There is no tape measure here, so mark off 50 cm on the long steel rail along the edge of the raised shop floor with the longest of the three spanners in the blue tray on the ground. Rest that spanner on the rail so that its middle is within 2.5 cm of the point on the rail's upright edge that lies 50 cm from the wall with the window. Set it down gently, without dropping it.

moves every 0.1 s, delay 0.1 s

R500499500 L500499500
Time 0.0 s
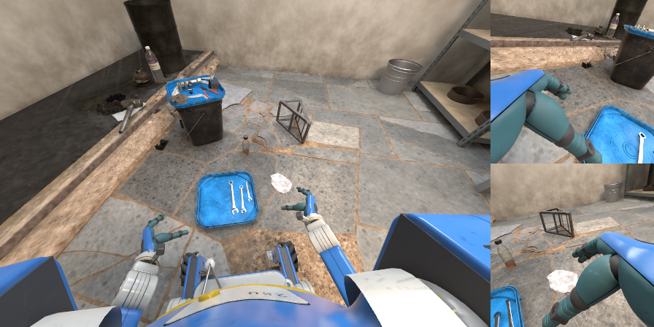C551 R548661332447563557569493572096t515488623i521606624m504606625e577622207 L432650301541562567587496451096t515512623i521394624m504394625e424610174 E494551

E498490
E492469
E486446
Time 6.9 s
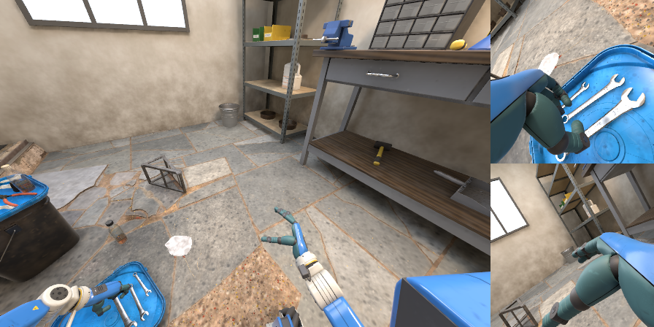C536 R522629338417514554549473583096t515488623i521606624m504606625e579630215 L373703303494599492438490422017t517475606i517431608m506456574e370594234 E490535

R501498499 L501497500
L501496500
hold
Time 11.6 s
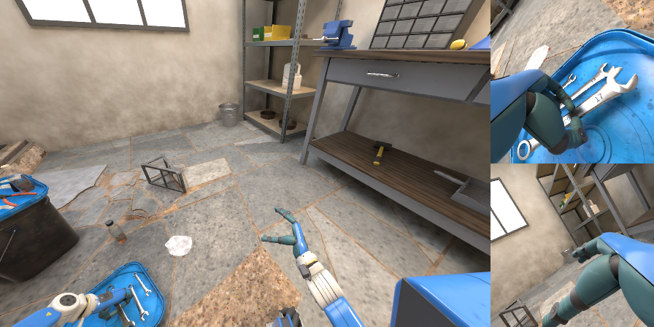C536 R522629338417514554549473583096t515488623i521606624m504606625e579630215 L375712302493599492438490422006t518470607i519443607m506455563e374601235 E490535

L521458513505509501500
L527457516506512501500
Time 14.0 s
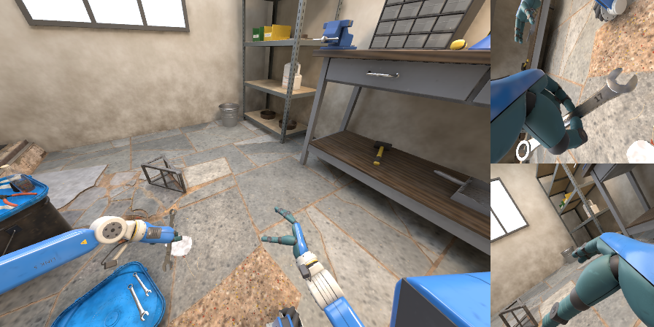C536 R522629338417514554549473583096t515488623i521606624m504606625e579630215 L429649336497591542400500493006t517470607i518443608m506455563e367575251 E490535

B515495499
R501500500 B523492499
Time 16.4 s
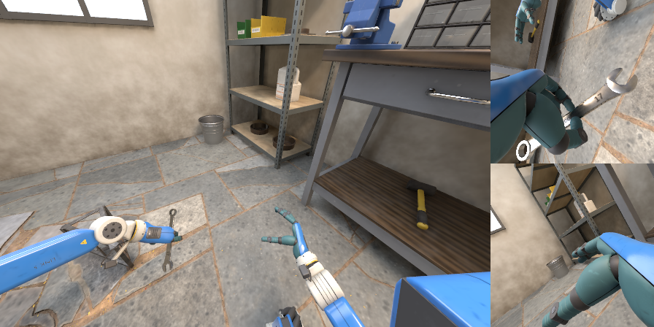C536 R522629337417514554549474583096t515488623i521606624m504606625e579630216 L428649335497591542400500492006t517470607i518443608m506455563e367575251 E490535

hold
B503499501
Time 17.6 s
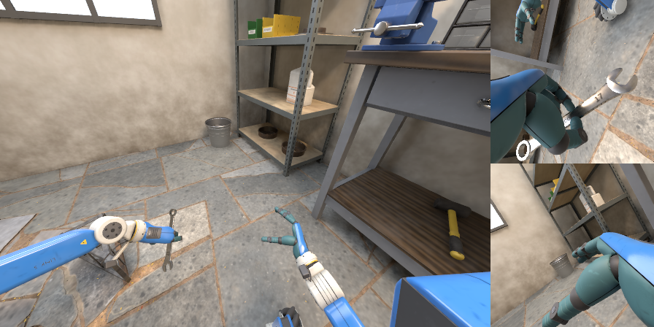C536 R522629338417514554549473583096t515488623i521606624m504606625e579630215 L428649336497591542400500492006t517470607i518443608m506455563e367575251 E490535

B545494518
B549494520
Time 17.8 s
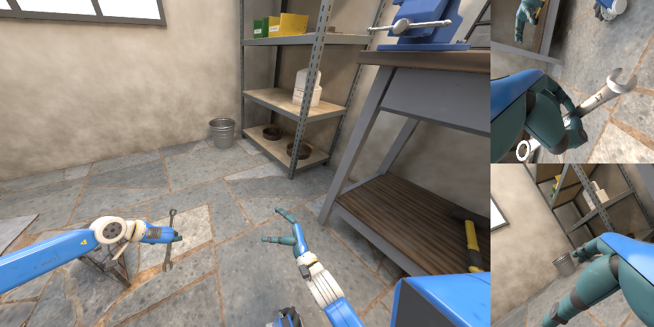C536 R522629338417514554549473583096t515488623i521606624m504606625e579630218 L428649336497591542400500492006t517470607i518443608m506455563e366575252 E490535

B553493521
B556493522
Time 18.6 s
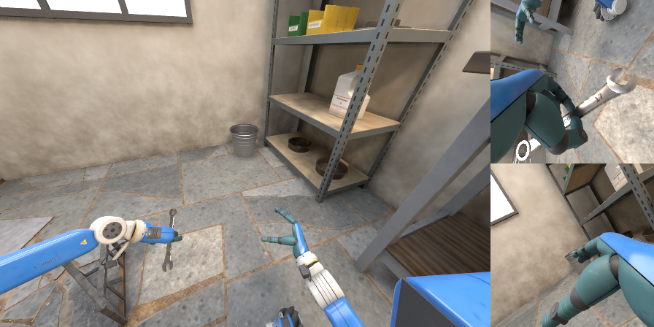C536 R522629338417514554549473583096t515488623i521606624m504606625e579630220 L429649336497591542400501492006t517470607i518443608m506455563e366575254 E490535

B571492529
B574492529
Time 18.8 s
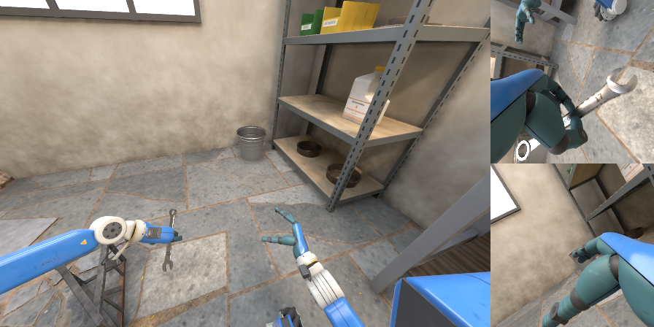C536 R522629338417514554549473583096t515488623i521606624m504606625e579630220 L428649336497591542400500492006t517470607i518443608m506455563e366575253 E490535

B575492530
B576491531
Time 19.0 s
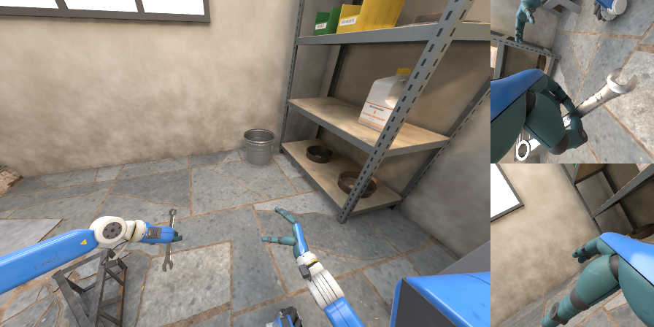C536 R522629337417514554549474583096t515488623i521606624m504606625e579630220 L428649336497591542400500492006t517470607i518443608m506455563e366575253 E490535

B577491531
B577491531
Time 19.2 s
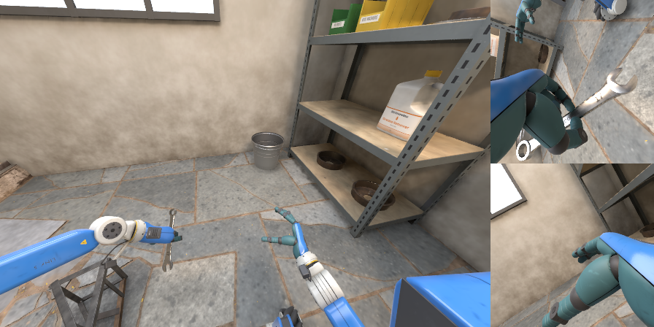C536 R522629337417514554549474583096t515488623i521606624m504606625e579630215 L428649336497591542400500493006t517470607i518443608m506455563e367575251 E490535

B579491532
B579491532
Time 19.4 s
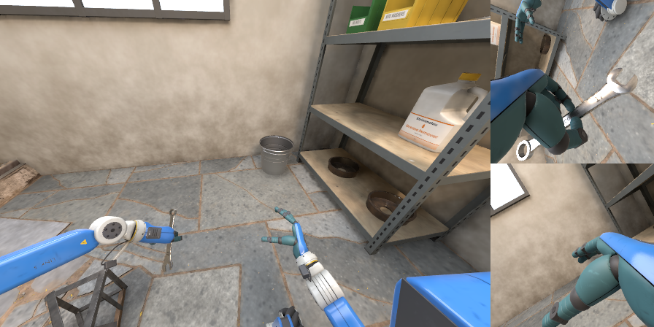C536 R522629337417514554549473583096t515488623i521606624m504606625e579630215 L428649336497591542400500492006t517470607i518443608m506455563e367575251 E490535

B579491532
B577492531
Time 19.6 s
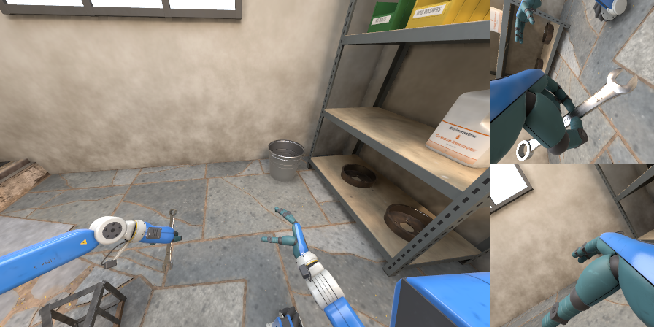C536 R522629337417514554549474583096t515488623i521606624m504606625e579630215 L428649335497591542400500492006t517470607i518443608m506455563e366575251 E490535

B578492531
B577491531
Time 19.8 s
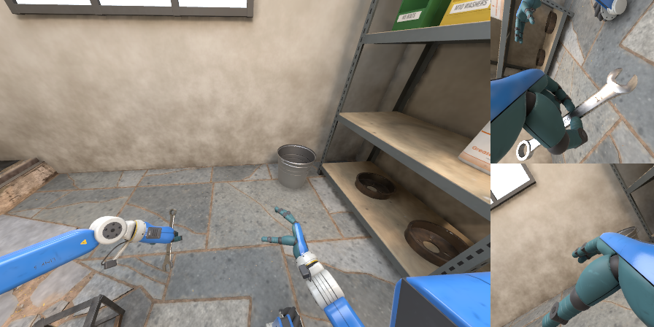C536 R522629337417514554549474583096t515488623i521606624m504606625e579630220 L428649335497591542400500492006t517470607i518443608m506455563e366575253 E490535

B577491531
B574491530
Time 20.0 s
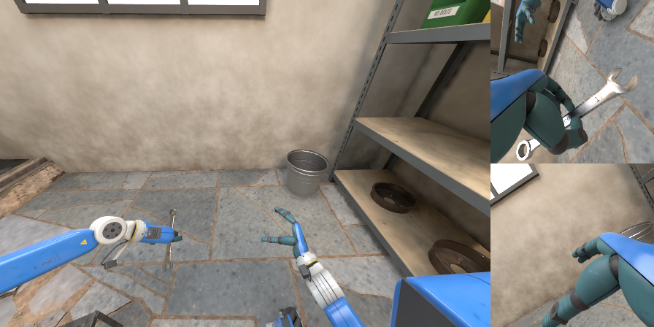C536 R522629337417514554549474583096t515488623i521606624m504606625e579630215 L428649335497591542400500492006t517470607i518443608m506455563e366575251 E490535

B573492529
B572492529
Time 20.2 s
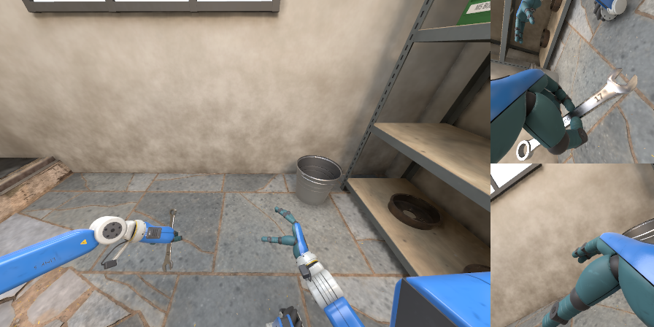C536 R522629338417514554549473583096t515488623i521606624m504606625e579630215 L428649336497591542400500492006t517470607i518443608m506455563e366575251 E490535

B570492528
B568492528
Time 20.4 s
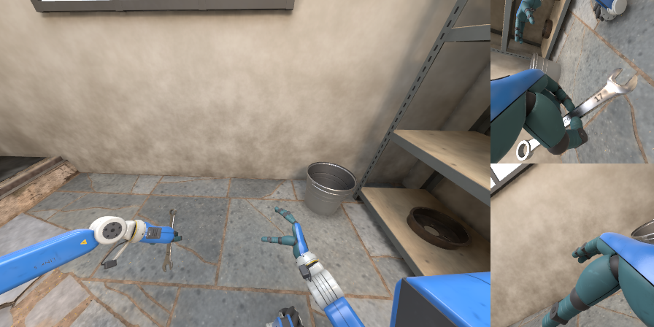C536 R522629337417514554549474583096t515488623i521606624m504606625e579630219 L428649336497591542400500492006t517470607i518443608m506455563e366575253 E490535

B566492527
B564493526
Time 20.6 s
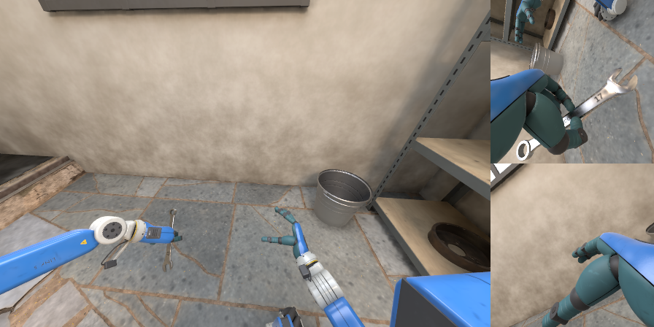C536 R522629337417514554549474583096t515488623i521606624m504606625e579630219 L428649335497591542400500492006t517470607i518443608m506455563e366575253 E490535

B561493524
B559493523
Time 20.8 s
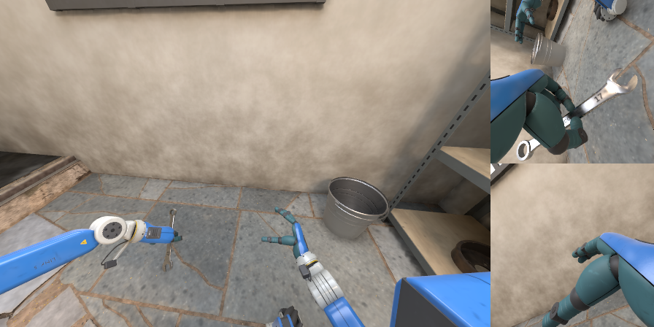C536 R522629337417514554549474583096t515488623i521606624m504606625e579630219 L428649336497591542400500492006t517470607i518443608m506455563e366575253 E490535

B555493522
B552494522
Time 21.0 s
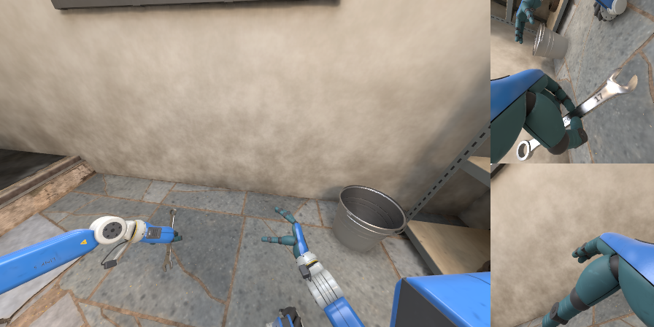C536 R522629337417514554549474583096t515488623i521606624m504606625e579630218 L428649336497591542400500492006t517470607i518443608m506455563e366575252 E490535

B549494520
B546494518
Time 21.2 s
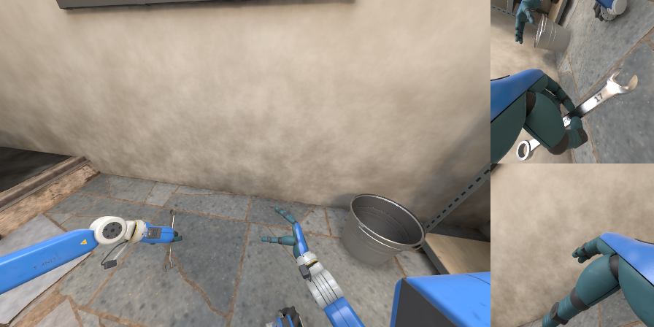C536 R522629337417514554549474583096t515488623i521606624m504606625e579630218 L428649335497591542400500492006t517470607i518443608m506455563e366575252 E490535

B543495517
B538495516
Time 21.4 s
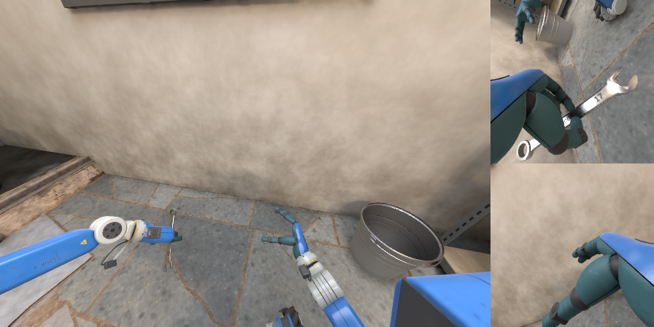C536 R522629337417514554549474583096t515488623i521606624m504606625e579630218 L428649336497591542400500492006t517470607i518443608m506455563e366575252 E490535

B534496514
B531496512
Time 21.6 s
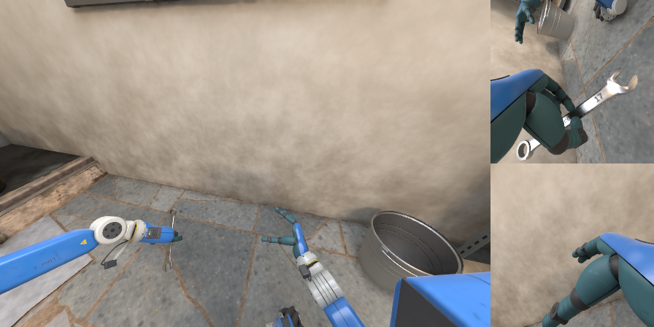C536 R522629337417515554549474583096t515488623i521606624m504606625e579630217 L429649336497591542400501493006t517470607i518443608m506455563e367575252 E490535

B528497511
B523497510
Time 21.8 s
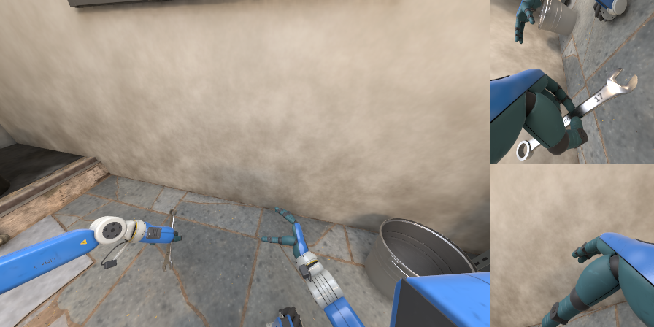C536 R522629337417514554549474583096t515488623i521606624m504606625e579630217 L429649336497591542400500492006t517470607i518443608m506455563e366575251 E490535

B519497508
B515498506
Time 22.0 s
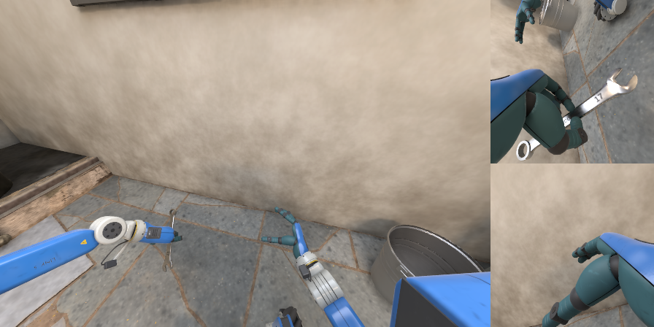C536 R522629337417514554549473583096t515488623i521606624m504606625e579630215 L429649336497591542400501493006t517470607i518443608m506455563e367575251 E490535

B511499504
B506499503
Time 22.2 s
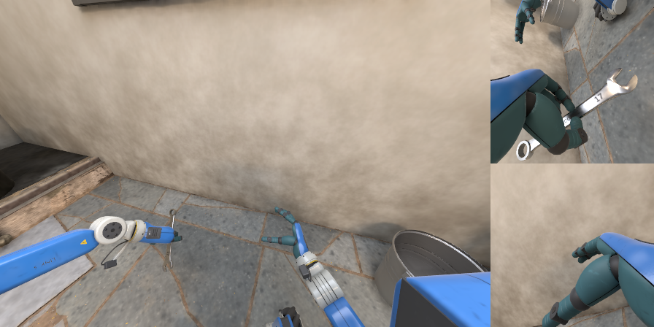C536 R522629337417514554549474583096t515488623i521606624m504606625e579630215 L428649335497591542400500492006t517470607i518443608m506455563e367575251 E490535

hold
Lt500496496i501504499 B504500503
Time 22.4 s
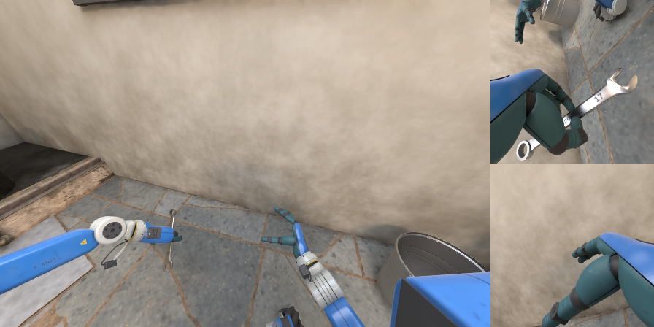C536 R522629337417515554549473583096t515488623i521606624m504606625e579630215 L429649336497591542400501493006t517470607i518443608m506455563e367575251 E490535

B511502507
B519503513
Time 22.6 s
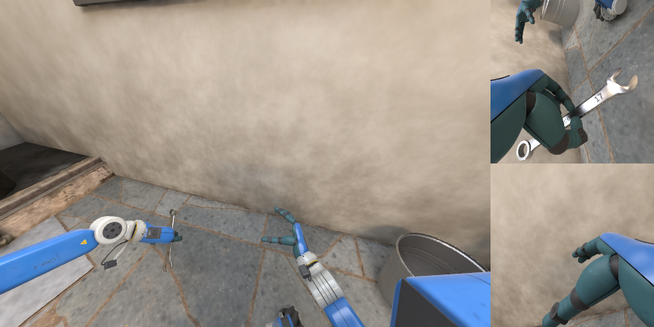C536 R522629338417514554549473583096t515488623i521606624m504606625e579630217 L428649336497591542400500492006t517470607i519443608m506455563e366575251 E490535

B527504519
B534506524
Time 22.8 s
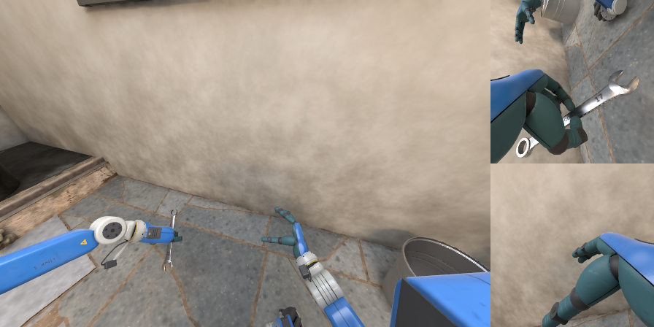C536 R522629338417514554549473583096t515488623i521606624m504606625e579630217 L428649336497591542400500492006t517469606i519442609m506455563e366575251 E490535

B540507529
B546508533
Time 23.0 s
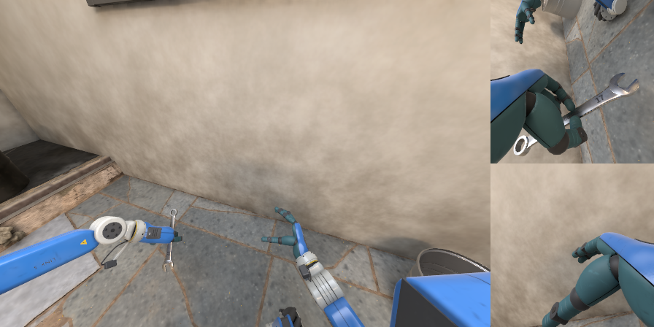C536 R522629338417514554549474583096t515488623i521606624m504606625e579630215 L428649336497591542400500492006t517469606i519441609m506455563e366575251 E490535

B552509537
B558510541
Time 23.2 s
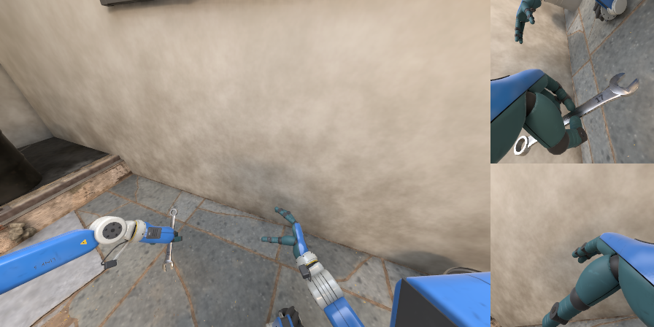C536 R522629338417514554549473583096t515488623i521606624m504606625e578630219 L428649336497591542400500492006t517469606i519441609m506455563e365575252 E490535

B562512545
Lt499498498 B566513548
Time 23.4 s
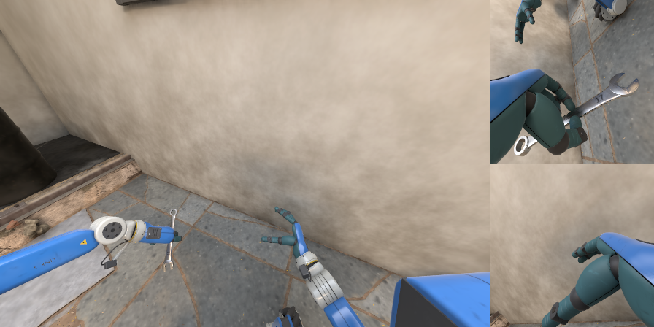C536 R522629338417514554549474583096t515488623i521606624m504606625e579630215 L428649336497591542400500492006t517469606i519441609m506455563e366575251 E490535

B568513549
B571513550
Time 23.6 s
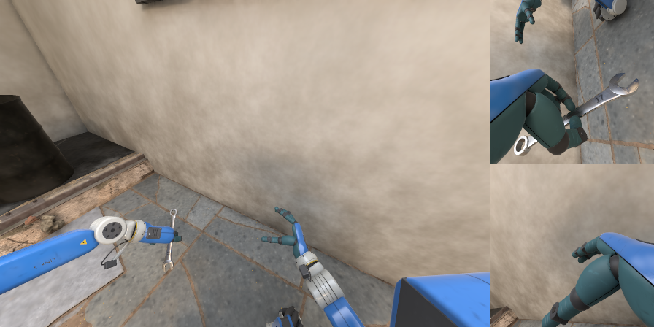C536 R522629337417514554549473583096t515488623i521606624m504606625e579630215 L428649336497591542400500492006t517469606i519441609m506455563e366575251 E490535

B572513552
B573514553
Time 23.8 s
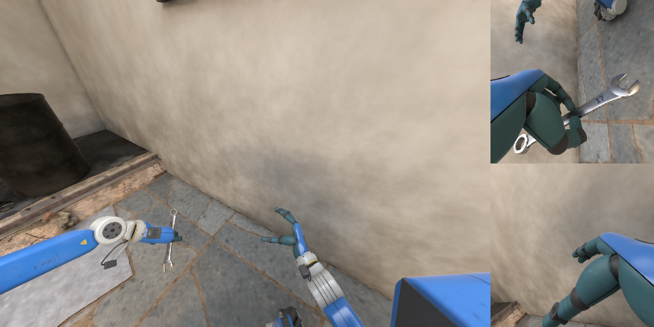C536 R522629337417514554549474583096t515488623i521606624m504606625e579630215 L428649336497591542400500492006t517469606i519441609m506455563e366575251 E490535

B572514552
L500498499 B572514552
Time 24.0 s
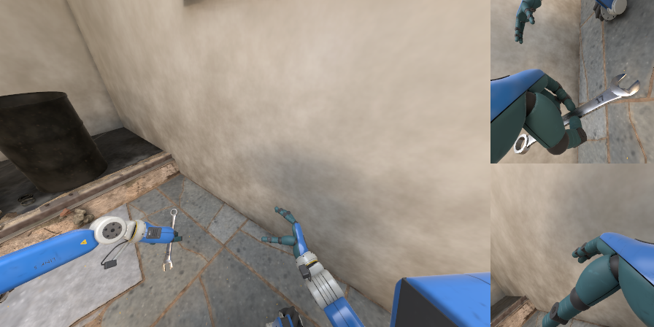C536 R522629337417514554549474583096t515488623i521606624m504606625e579630215 L428649336497591542400500492006t517469606i519441609m506455563e366575251 E490535

B571514551
B568513549
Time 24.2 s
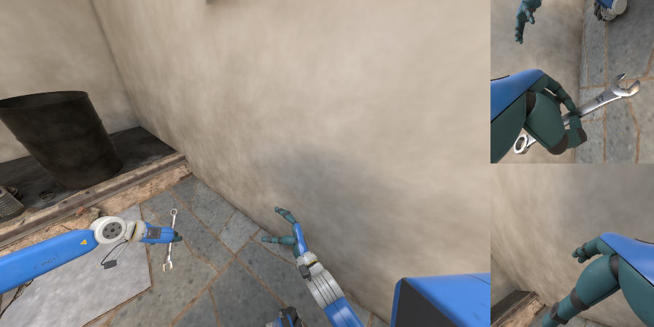C536 R522629337417514554549474583096t515488623i521606624m504606625e579630215 L428649335497591542400500492006t517469606i519441609m506455563e366575251 E490535

B564512546
B560511543
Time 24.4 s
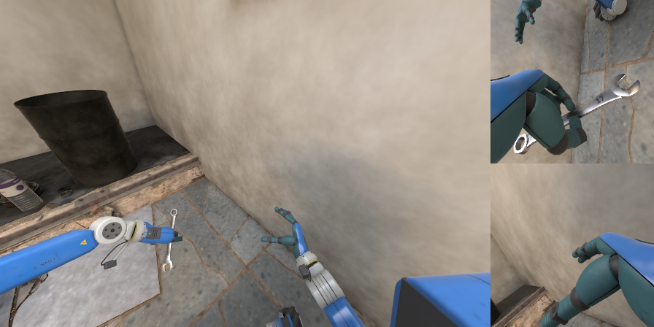C536 R522629337417514554549474583096t515488623i521606624m504606625e579630215 L429649335497591542400500493006t517469606i519441609m506455563e367575251 E490535

B555510540
B550509536
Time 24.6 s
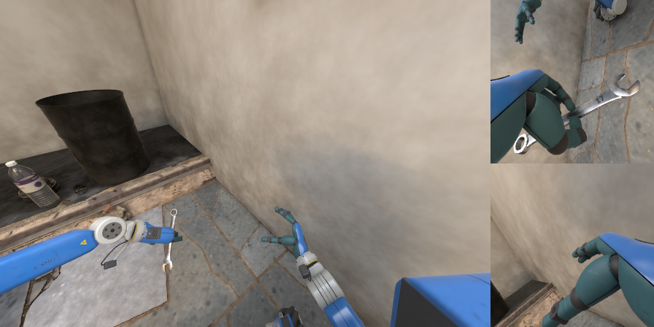C536 R522629337417514554549474583096t515488623i521606624m504606625e579630215 L429649335497591542400500492006t517469606i519441609m506455563e367575250 E490535

B544507531
B538506527
